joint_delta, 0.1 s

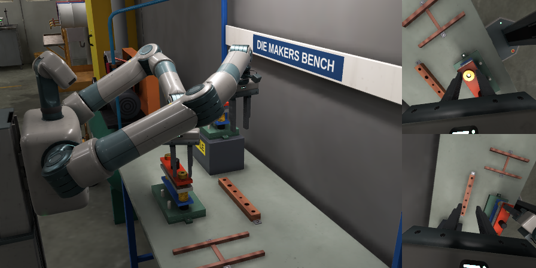R joints 116 16 -95 66 -68 102 -45, 683 -90 323, 0 0 -100, -99 -12 0, 43. L joints 121 4 -106 106 -63 71 160, 461 -85 177, 0 0 -100, -92 40 0, 43. Torso joints 668. Base. Camera 90 -1334 832, 31 88 -36, 94 -34 -2

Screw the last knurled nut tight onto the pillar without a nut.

R500500500501500500500500 L500499500499501500504457 B500500500
